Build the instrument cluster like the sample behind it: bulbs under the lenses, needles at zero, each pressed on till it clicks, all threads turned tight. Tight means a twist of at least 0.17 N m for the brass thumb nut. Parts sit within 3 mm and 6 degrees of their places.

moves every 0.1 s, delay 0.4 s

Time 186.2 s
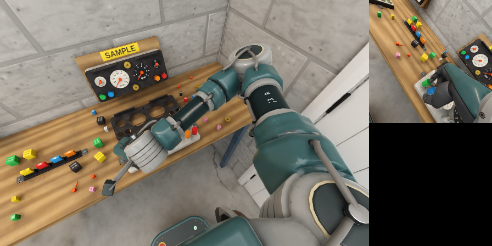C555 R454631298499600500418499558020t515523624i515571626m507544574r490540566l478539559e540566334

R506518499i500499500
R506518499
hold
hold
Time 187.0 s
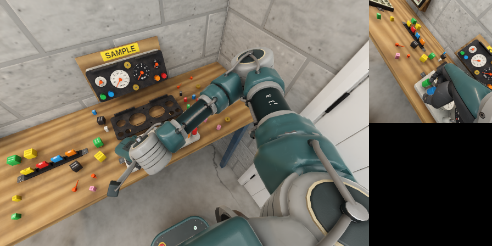C555 R454632299495600502418495558020t515523624i515572624m507544574r490540566l478539559e542568334

R470490488498495498500t500501500i500496500e468493501
R458488483500492499500t500505499i500496499e458492500
R451492481500491499500t501517495i502485496m500500497r500500498l501500498e451494496
R448496480500490500500t500501500i500499500m500499500r500501500l501500500e452497493
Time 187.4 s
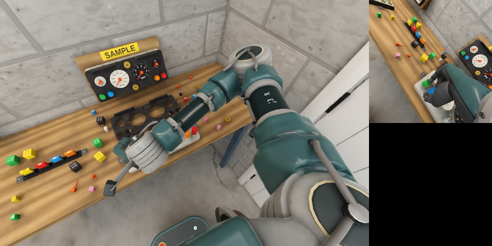C555 R451631297499600500417499556015t515526624i515570625m507544574r490540566l478539559e537566334

R447499480500490501500t501508498i501491498m500500499r500500498l500500499e453501489
R448504481500490500500t500491502i499507502m500500502r500500501l500500501e456504487
R450512481500490500500l500500501e458508484
R454520483500491501500t499492502e464513483
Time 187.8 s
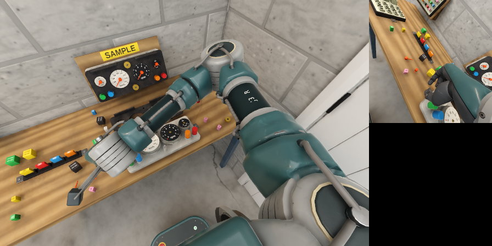C555 R429628289500600499410500543003t515535623i516561624m507543573r490540565l479539558e517564332

R463527486500493501500e472517484
R473529490500494501500
R485523494
R495514497e499517495
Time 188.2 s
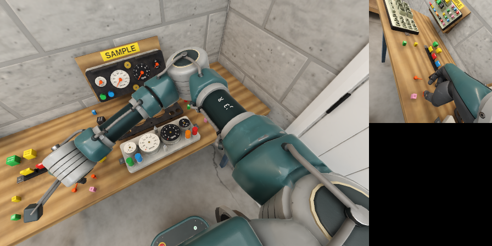C555 R410633282500600499405501532011t515529624i516566625m507544575r490540566l479539559e498567326

R500507499e502512498
Re502504500
hold
hold
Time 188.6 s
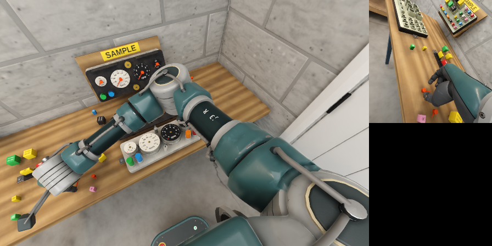C555 R402642279500600499404500526012t515527624i516566625m507544575r490540566l479539559e493574321

hold
hold
hold
R501500499
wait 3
R501501500500499500500
R501504500
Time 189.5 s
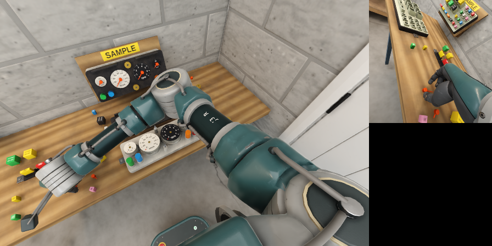C555 R402643279499600499404500527013t515527624i516566625m507544575r490540566l479539559e493575321

R501507499
R501509499
R501509499
R501507499
hold
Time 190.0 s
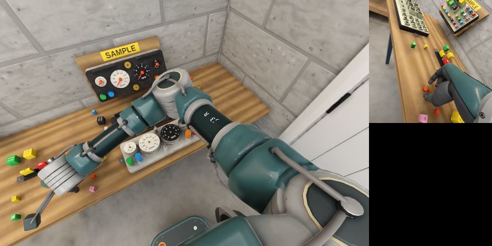C555 R403645279499600499403500526012t515527624i516566625m507544575r490540566l479539559e494576321

R500500499501500500500
hold
hold
Rt500506500i500497500
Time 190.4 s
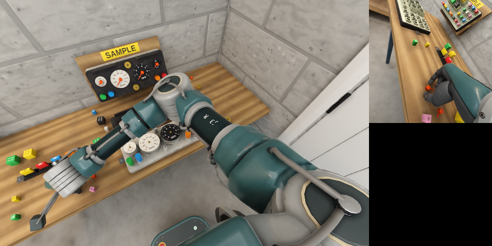C555 R403647279499600499403500526012t515528624i516566625m507544575r490540566l479539559e494578320

hold
Rt500506500i500496500
Rt500505500i500496500
Rt500505500
Rt500505499i500496500
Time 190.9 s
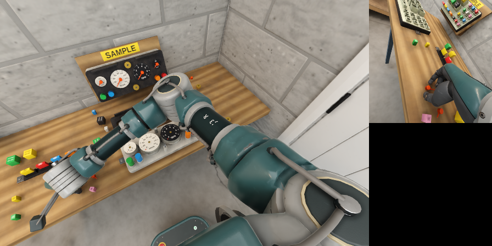C555 R403647279499600499403500526008t515531625i516564625m507544575r490540566l479539559e494577320

Rt500506499i500496500
Rt500503499i500498499m500500499
Rt501504499i501497499m500500497r500500497l500500498
Rt501506498i501495498
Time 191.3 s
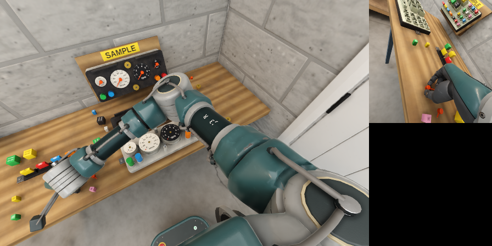C555 R403647279499600499403500526002t515535625i516561625m507544575r490540566l479539559e494577320

R501498500m500500497r500500497l501500497
R501494500500499500500t500505499m500500497r500501498l501501498
R504487502500494500500
R510480505500487500500
